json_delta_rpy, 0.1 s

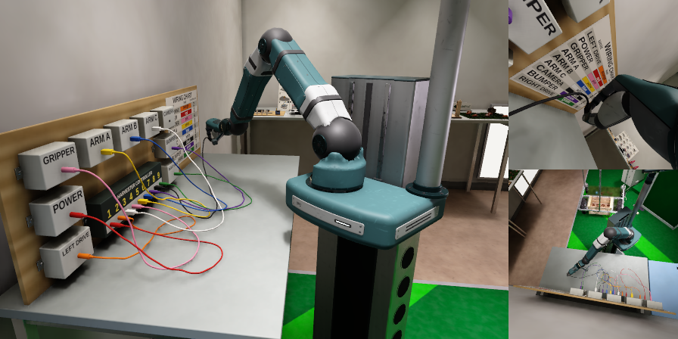R -25 -715 169, -22 -62 -76, 9 -78 61, 3, tips 15 35 124, 16 61 125, 7 45 63. Base. Camera 715 514 491, -59 -75 -31, -78 62 -1

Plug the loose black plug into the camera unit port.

{"arm": {"position": {"x": 1.8, "y": 5.2, "z": 5.7}, "rotation": {"roll": -1.6, "pitch": -3.5, "yaw": -0.8}, "grip": 0.00}}
